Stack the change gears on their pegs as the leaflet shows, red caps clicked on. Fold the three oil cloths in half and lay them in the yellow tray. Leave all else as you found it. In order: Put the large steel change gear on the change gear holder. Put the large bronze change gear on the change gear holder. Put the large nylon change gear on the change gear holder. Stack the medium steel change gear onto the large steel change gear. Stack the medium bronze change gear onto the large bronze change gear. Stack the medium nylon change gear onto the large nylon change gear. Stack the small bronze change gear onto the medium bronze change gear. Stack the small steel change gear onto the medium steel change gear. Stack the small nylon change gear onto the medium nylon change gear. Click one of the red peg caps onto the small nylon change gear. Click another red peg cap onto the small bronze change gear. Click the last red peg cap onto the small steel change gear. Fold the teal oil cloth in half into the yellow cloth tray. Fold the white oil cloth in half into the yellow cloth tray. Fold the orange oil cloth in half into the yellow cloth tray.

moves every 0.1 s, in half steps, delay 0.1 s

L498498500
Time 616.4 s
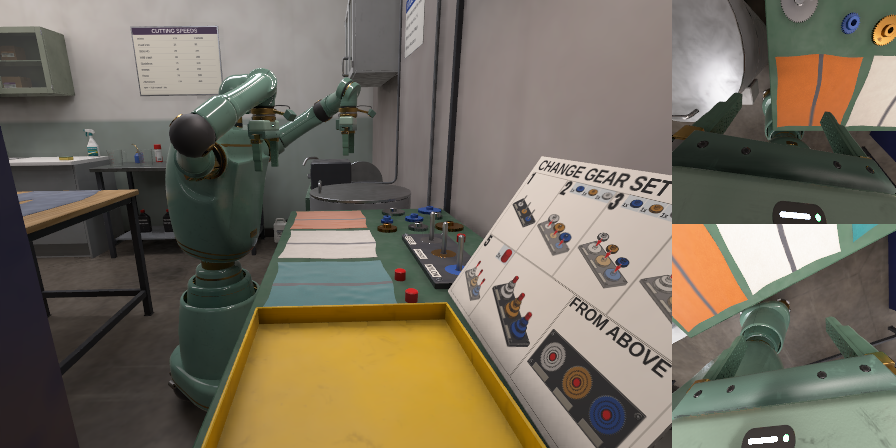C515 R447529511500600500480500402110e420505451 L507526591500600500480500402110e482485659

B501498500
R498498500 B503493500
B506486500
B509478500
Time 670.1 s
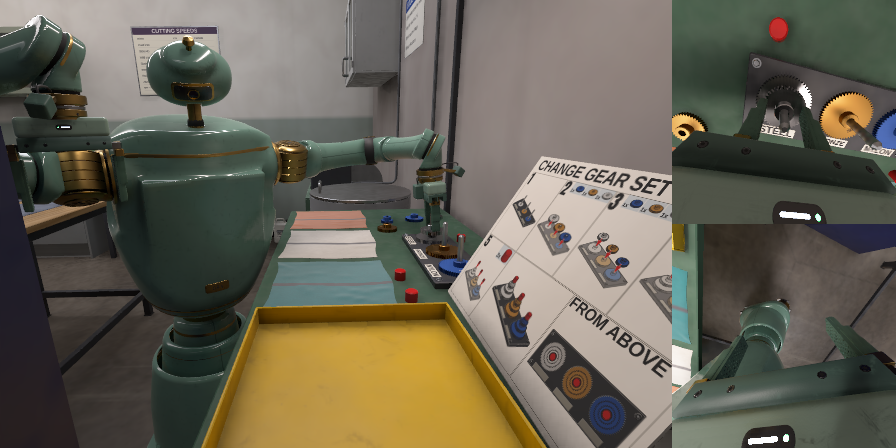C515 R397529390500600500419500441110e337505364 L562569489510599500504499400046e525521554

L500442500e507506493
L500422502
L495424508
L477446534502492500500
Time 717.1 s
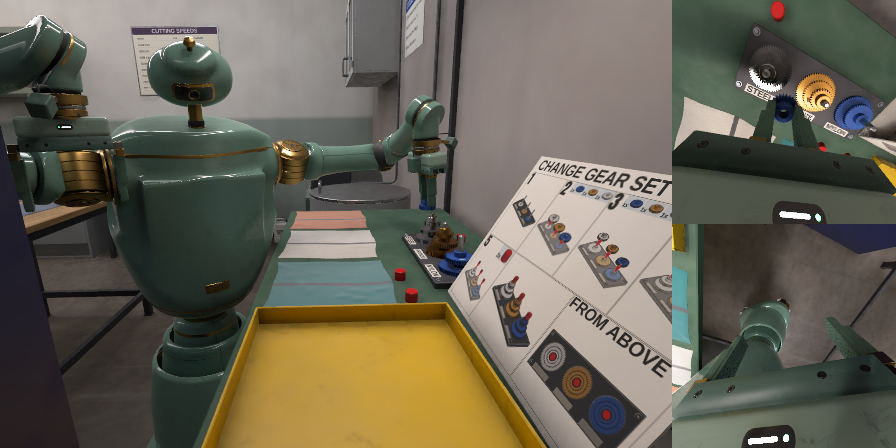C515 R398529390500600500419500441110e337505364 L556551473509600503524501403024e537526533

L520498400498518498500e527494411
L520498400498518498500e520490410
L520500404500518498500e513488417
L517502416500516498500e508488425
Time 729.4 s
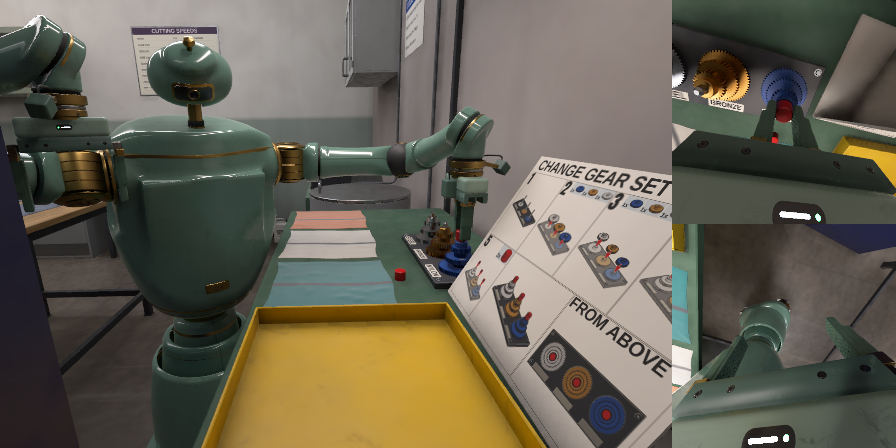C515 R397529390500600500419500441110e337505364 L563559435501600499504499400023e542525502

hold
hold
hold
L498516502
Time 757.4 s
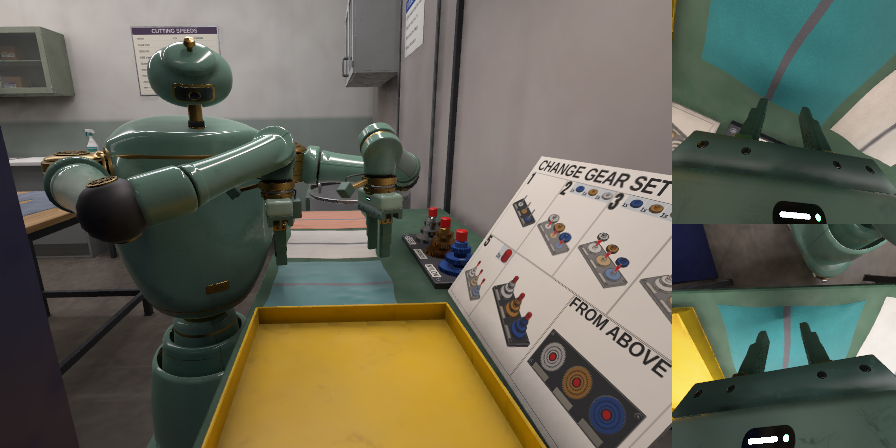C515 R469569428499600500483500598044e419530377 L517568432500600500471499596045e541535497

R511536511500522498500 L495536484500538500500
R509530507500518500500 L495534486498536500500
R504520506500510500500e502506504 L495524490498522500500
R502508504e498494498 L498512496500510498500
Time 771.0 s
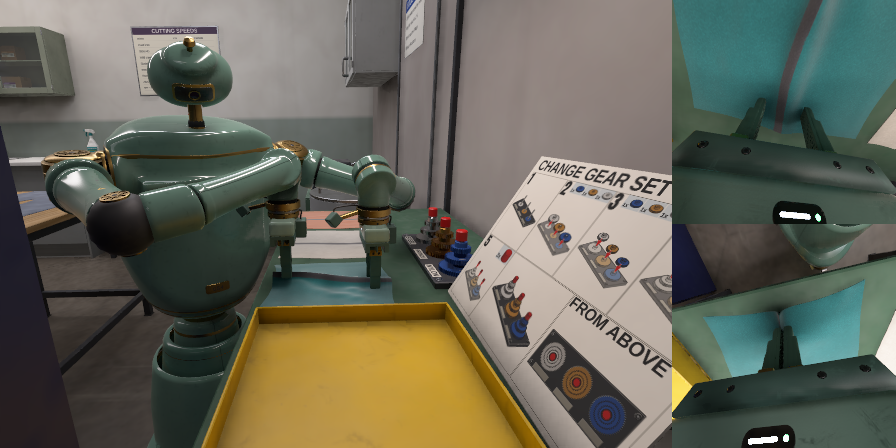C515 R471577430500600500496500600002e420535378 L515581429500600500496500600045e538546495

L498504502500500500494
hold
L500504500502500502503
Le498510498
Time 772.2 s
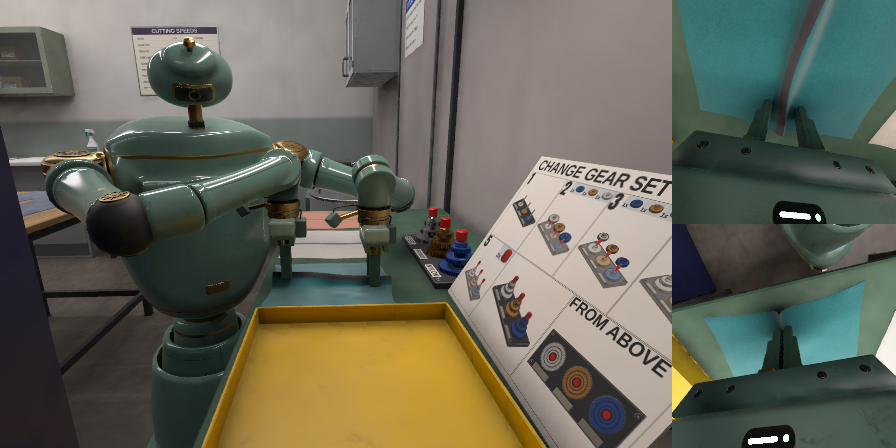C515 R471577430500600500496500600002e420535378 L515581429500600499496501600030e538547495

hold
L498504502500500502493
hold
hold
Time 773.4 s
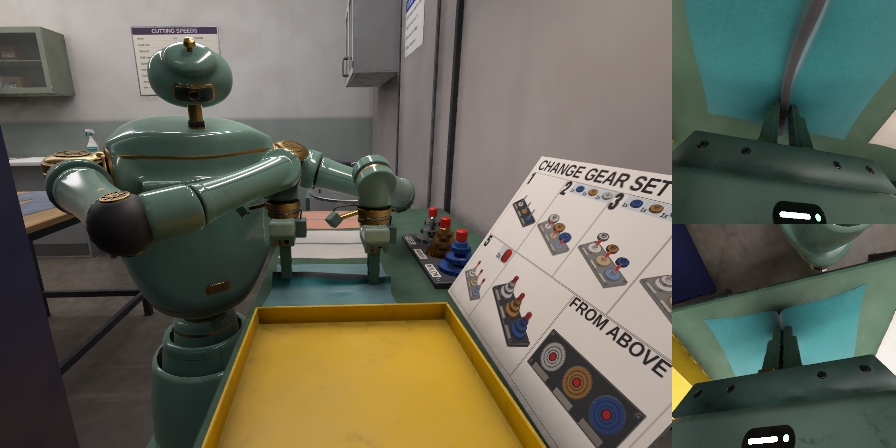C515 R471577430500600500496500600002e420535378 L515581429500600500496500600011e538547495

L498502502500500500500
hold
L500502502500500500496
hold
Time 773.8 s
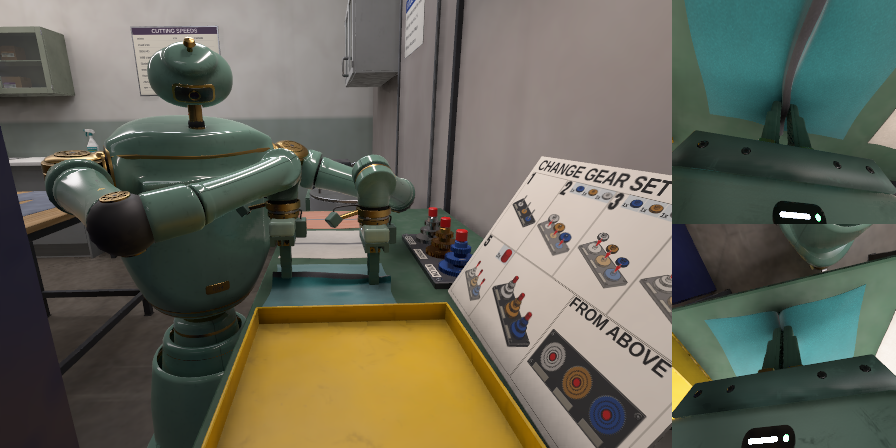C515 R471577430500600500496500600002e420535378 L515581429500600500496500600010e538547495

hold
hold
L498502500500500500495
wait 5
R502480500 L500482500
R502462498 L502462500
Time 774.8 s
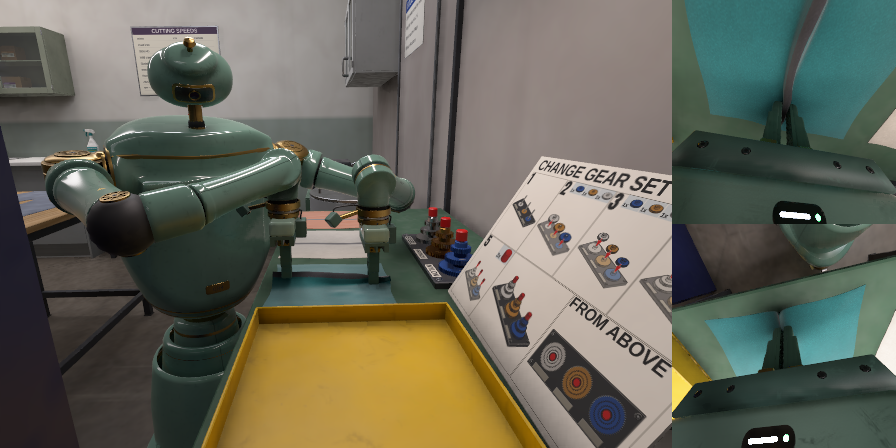C515 R471576430500600500496500600002e420534378 L515580429500600500497500600008e538546495

R502452498 L504448500
R504454500 L502448502e510448497
R504454498 L504448500e510448497
R505454494 L504450498e506450496
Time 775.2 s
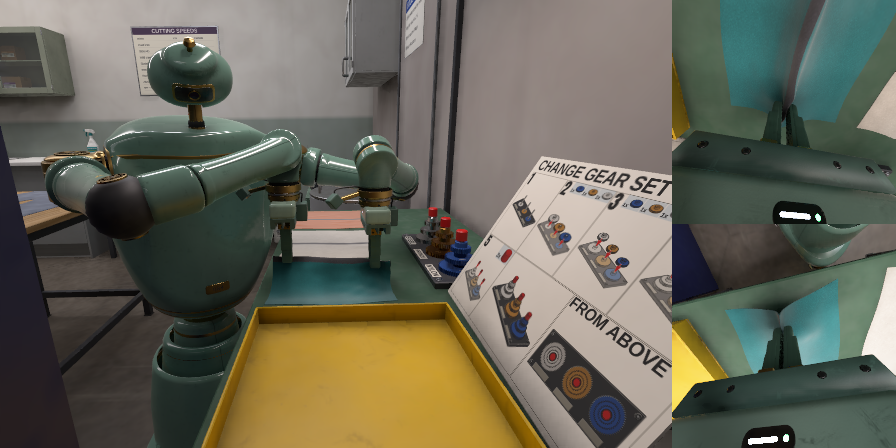C515 R472566429500600500496500600002e421527379 L516569429500600500497500600008e540536494

R505454490 L503450494e503450494
R507454487498500500500 L505450492e501452492
R510454479 L509448485e501450490
R512452473 L512446479500498502500e496450480
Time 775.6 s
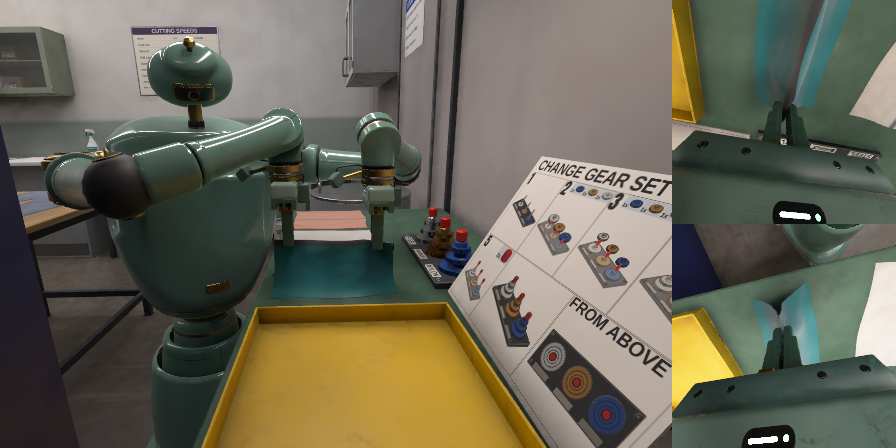C515 R473556426500600500496500600002e421519379 L517559427500600500497500600008e541526492

R513454467 L512448471e494454476
R513454465 L513448467e492452475
R515458463 L517450464e489456471
R515458463 L517452462e488458473
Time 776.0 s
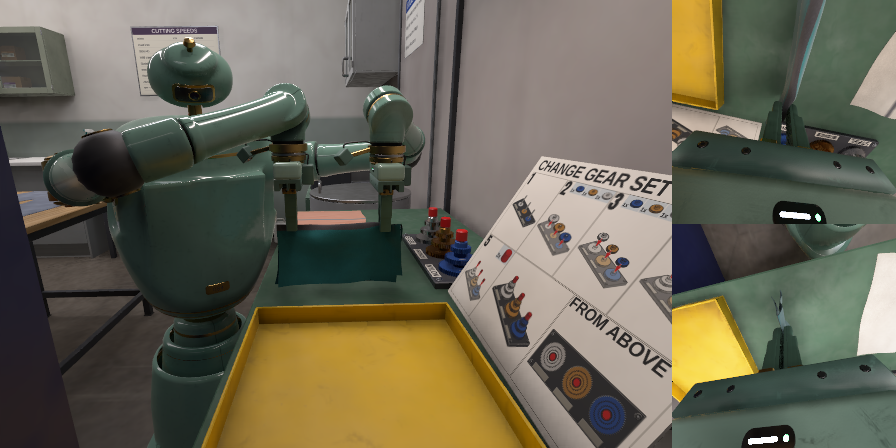C515 R476547419500600500495500600002e419511378 L520548420499600500496500600008e539516486

R515458463 L517454462e483454467
R513460467 L515456465
R506476479500502498500 L508472477
L503490492
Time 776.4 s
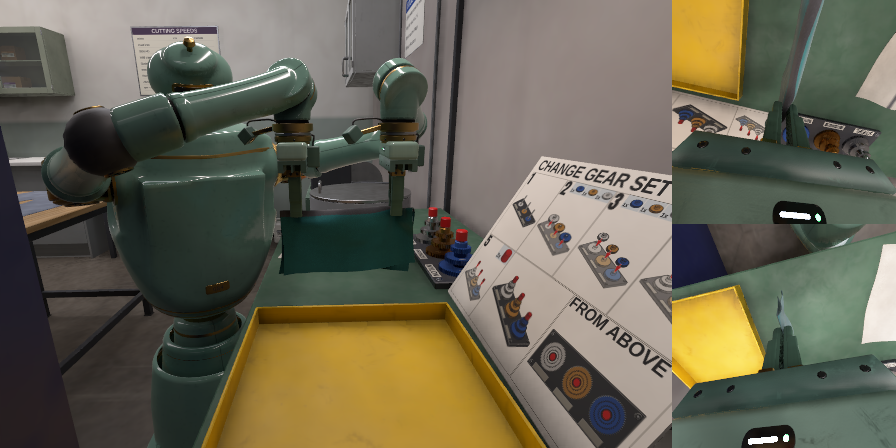C515 R479539412500600500496500600002e417505379 L523540413499600500496500600008e536508481

R500498500
R500498502
hold
hold
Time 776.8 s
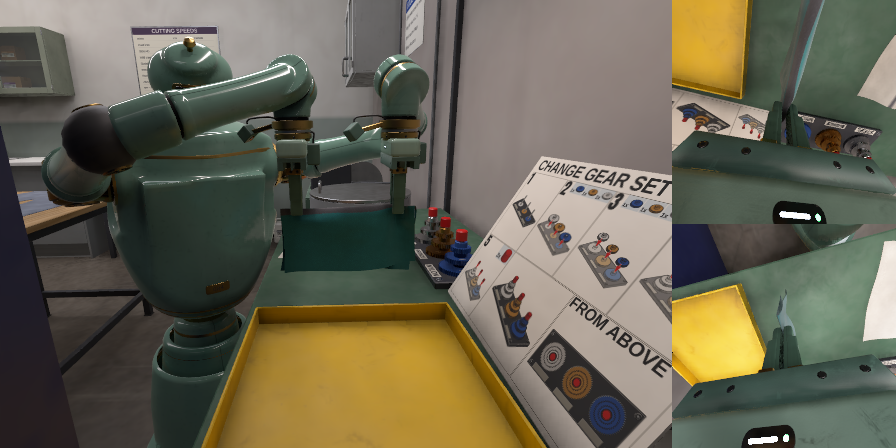C515 R479539412500600500496500600002e417505379 L524540412500600500496500600008e536508481

hold
hold
hold
hold
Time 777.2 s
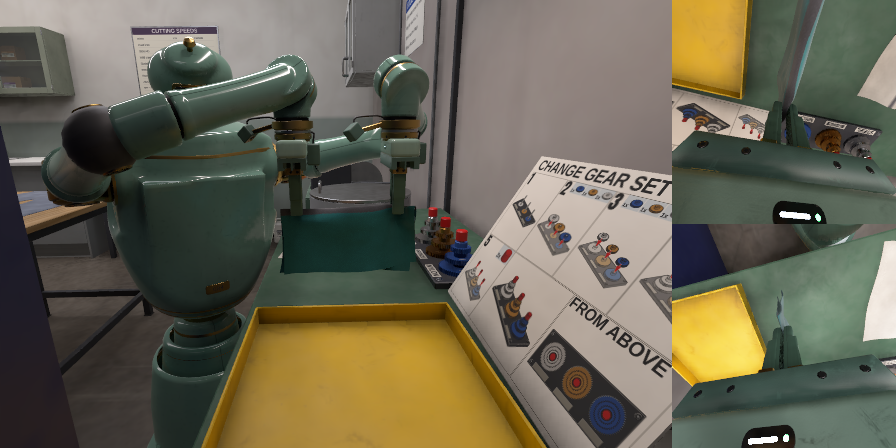C515 R479539412500600500496500600002e417505379 L524540412500600500496500600008e536508480

hold
hold
hold
hold
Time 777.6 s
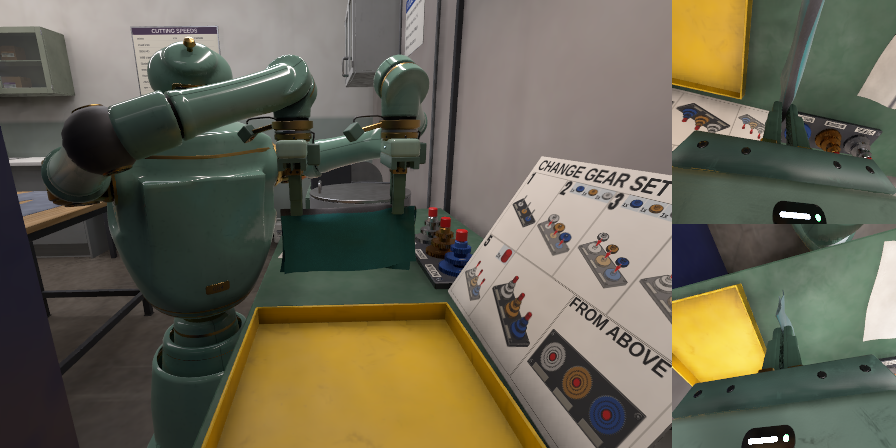C515 R479539412500600500496500600002e417505379 L524540412500600500496500600008e536508481

hold
hold
hold
hold
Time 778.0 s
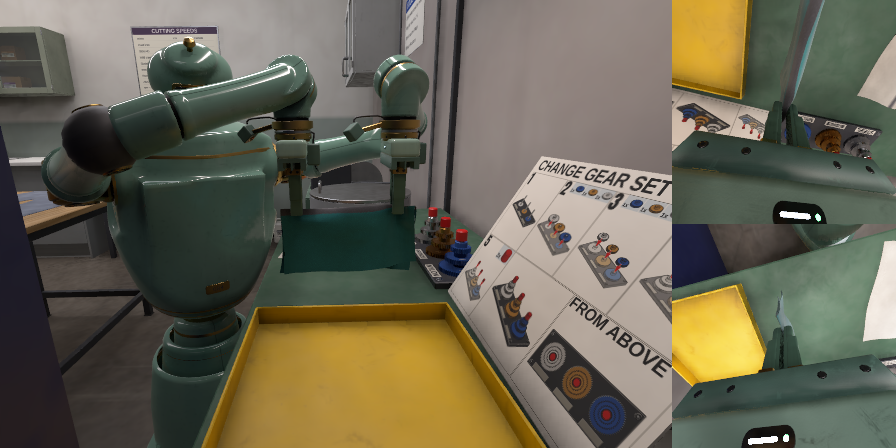C515 R479539412500600500496500600002e417505379 L524540412500600500496500600008e536508481

hold
hold
hold
hold
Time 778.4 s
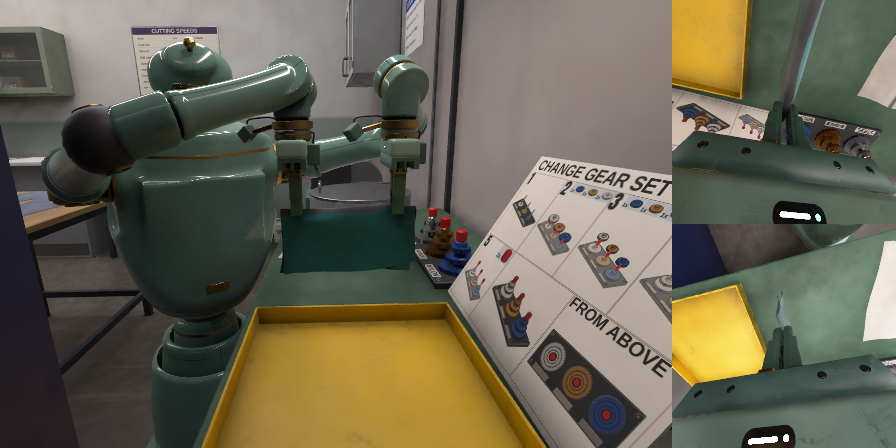C515 R479539412500600500496500600002e417505379 L524540412500600500496500600008e536508481

hold
hold
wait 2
B501500499
B502498499
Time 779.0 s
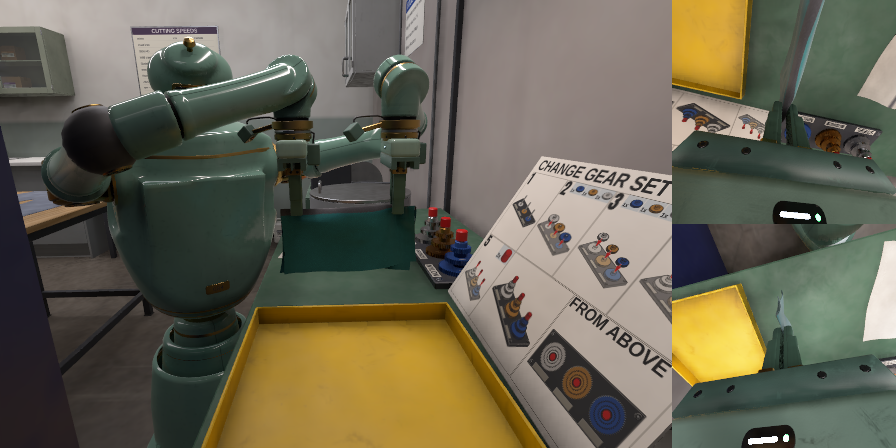C515 R479539412500600500496500600002e417505379 L524540412500600500496500600008e536508480

B504497500
B507496501
B509494500
B511492500
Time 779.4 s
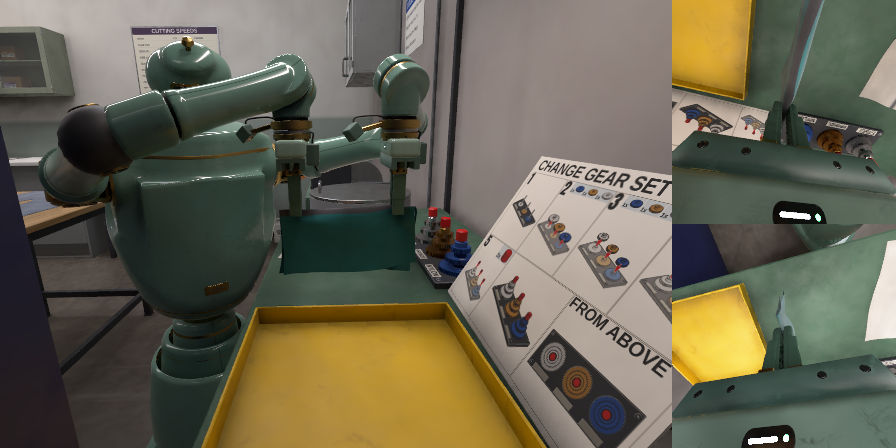C515 R479539409501600500496500600002e417505375 L524540410500600500496500600008e536508477

L498498500 B513492500
B514491500
B516489500
B517488500
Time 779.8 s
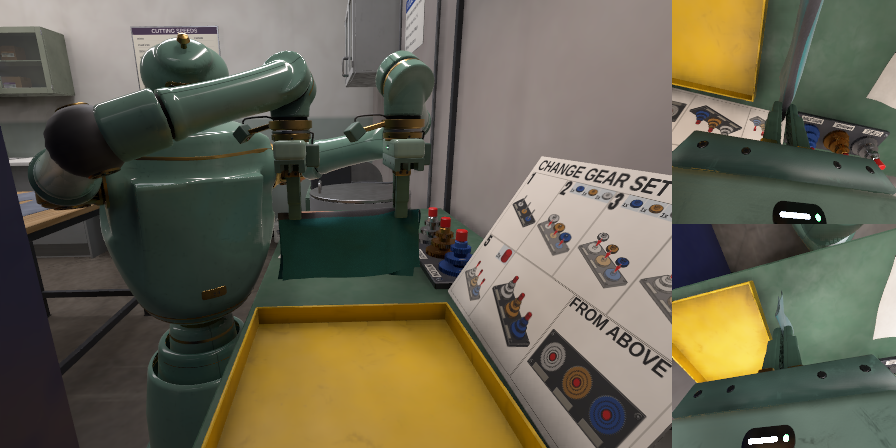C515 R480539403500600500496500600002e418505368 L524540403500600500496500600008e536508470

B518488500
B519487500
B521486500
B522486500
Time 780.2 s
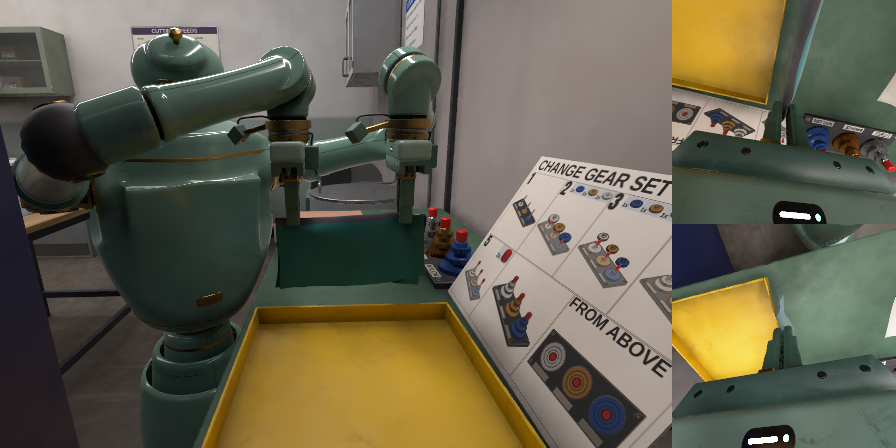C515 R480539393500600500496500600002e418505358 L524540394500600500496500600008e537508460

B521486500
B522485500
B522485500
B522486500
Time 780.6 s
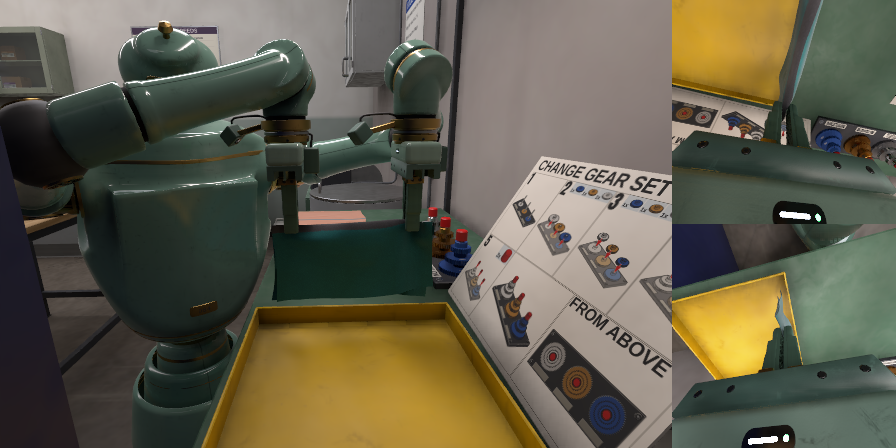C515 R480539382500600500496500600002e418505347 L525539382500600500496500600008e537508449

B521486500
B520486501
B520487500
B519488500
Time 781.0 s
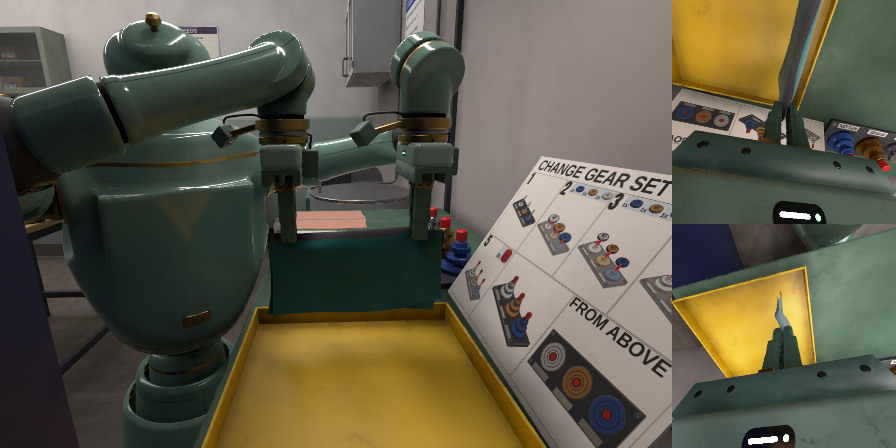C515 R481539371500600500496500600002e419505337 L525540372500600500496500600008e538508438

B517488500
B516489500
B515490500
B513492500
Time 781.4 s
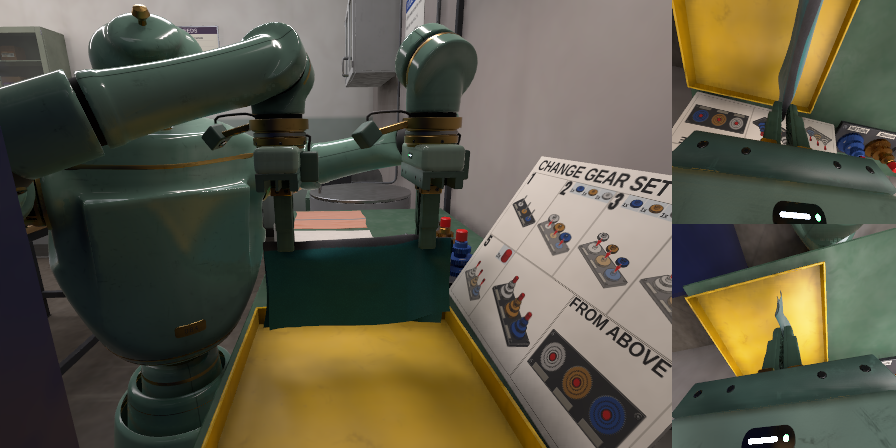C515 R481539362501600500496500600002e419505328 L525539363500600500496500600008e538508430

B511493500
B509494500
B507495500
B505497500
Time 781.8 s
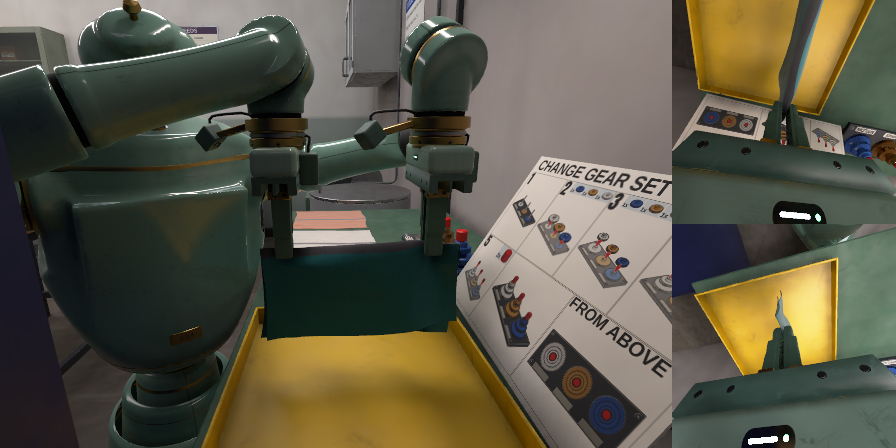C515 R481539357500600500496500600002e419505323 L526540357500600500496500600008e538508425

B503498500
hold
hold
hold
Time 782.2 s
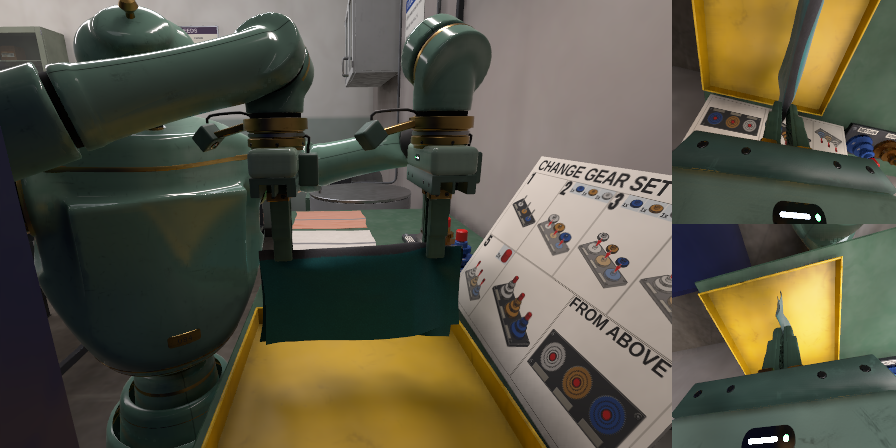C515 R481539355500600500496500600002e419505323 L526540356500600500496500600008e538508424

hold
hold
hold
hold
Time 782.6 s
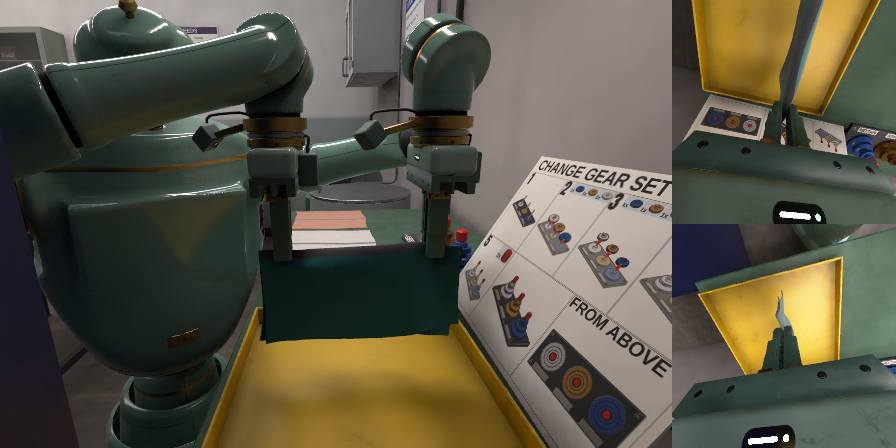C515 R481539356500600500496500600002e419505323 L526540356500600500496500600008e538508424

hold
R498520498 L498520498
R498542496 L497542494
R497552492 L497552492
R497550490 L497548490
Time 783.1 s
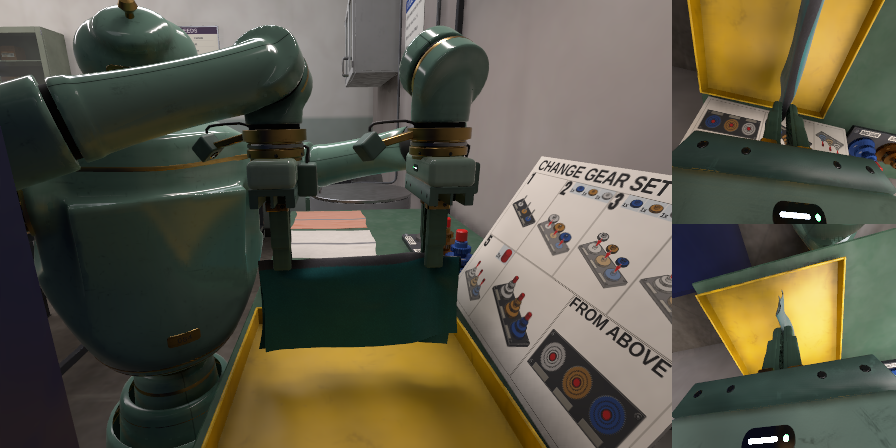C515 R481545355500600500496500600002e419510321 L526546355500600500496500600008e539513424

R497540486 L497540486
R499532484 L498532482500502498500
R500526480 L498526480
R500522478 L500522480
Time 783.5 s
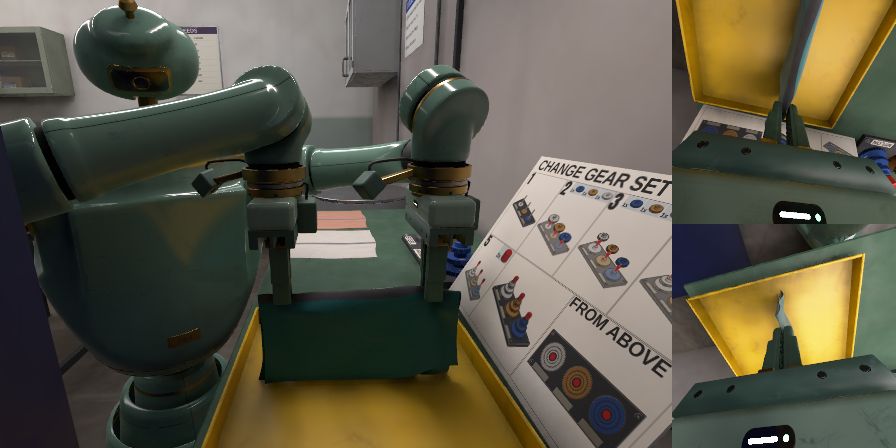C515 R481554352500600500496500600002e418515318 L525554352500600500497500600008e539518421

R500520478 L500522478
R500522478 L500522476
R498522476 L500522476
R498522476 L500520478
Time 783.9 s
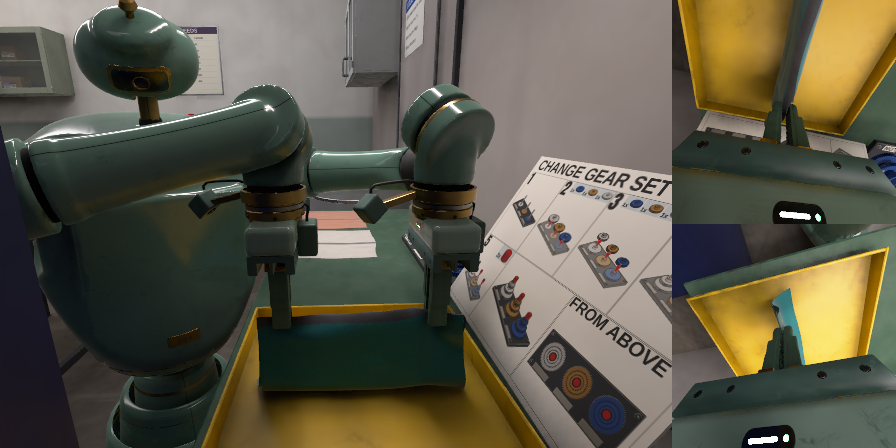C515 R481558347500600500496500600002e416518316 L525559347500600500497500600008e537522416

R500520478 L500520478
R500522478 L500520478
R500522476 L500522478
R500522476 L500522476
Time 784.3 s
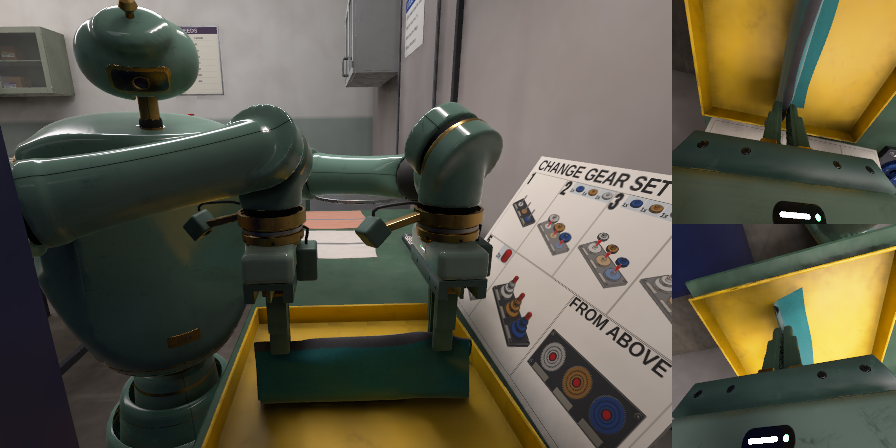C515 R482563341501600500496500600002e414521315 L526564342500600500497500600008e535525412

R500520478 L500520476
R500520478 L500522478
R500522478e496518496 L500522478
R498522478e496520496 L500520478
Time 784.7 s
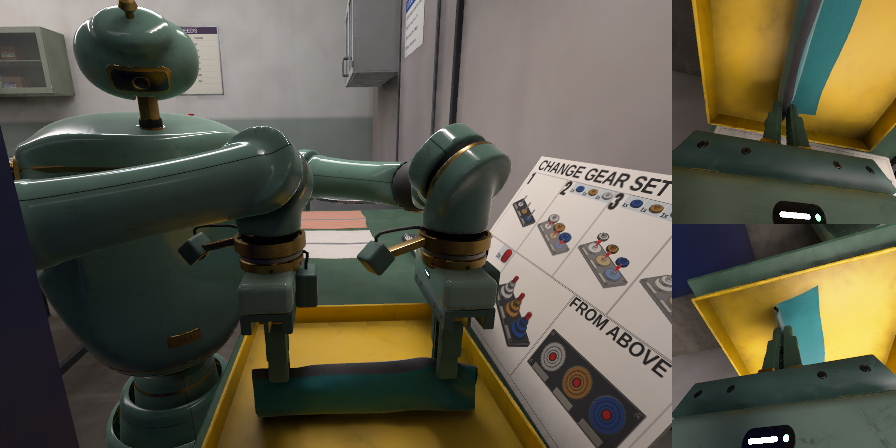C515 R482568336501600500496500600002e413524314 L526569337500600500497500600008e532528407

R498520476 L500520478
R500520476 L500520478
R500522478 L500522476
R500522478 L502522476
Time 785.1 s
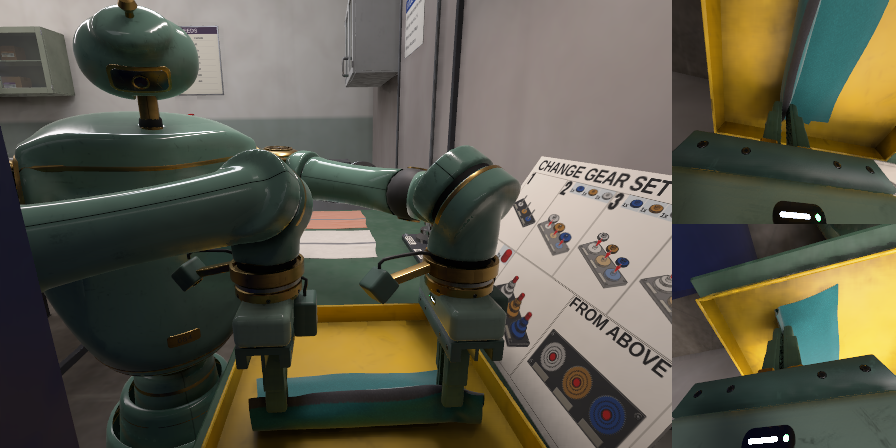C515 R482573331501600500496500600002e411527313 L526573332500600500497500600008e529531403

R500520478 L500520476
R500518478 L500518478
R498514480 L500514482
R499508484 L499508484
